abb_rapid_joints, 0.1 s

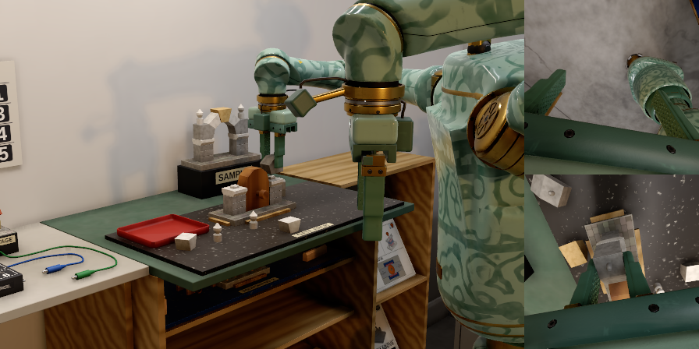R joints 101 66 -80 108 -131 122 130, 485 -344 119, 0 -1 -100, -77 64 0, 29. L joints 39 132 -22 125 155 -94 41, 320 440 229, 0 0 -100, 0 -100 0, 110. Torso joints 231. Base. Camera 378 1256 468, 8 -97 -23, -100 -8 0
T_ROB_R: MoveAbsJ [100.6,65.5,-80.1,108.1,-130.6,121.6,130.1], vmax, fine, tool0;
T_ROB_R: g_MoveTo 29.3;
T_ROB_L: MoveAbsJ [39.0,131.5,-21.6,124.5,154.6,-93.7,41.2], vmax, fine, tool0;
T_ROB_L: g_MoveTo 110.0;
Set_torso [230.9];
Set_base [0.0,0.0,0.0];

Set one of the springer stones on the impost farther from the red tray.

T_ROB_R: MoveAbsJ [99.8,65.3,-79.7,107.9,-130.2,120.8,131.2], vmax, fine, tool0;
T_ROB_R: g_MoveTo 21.5;
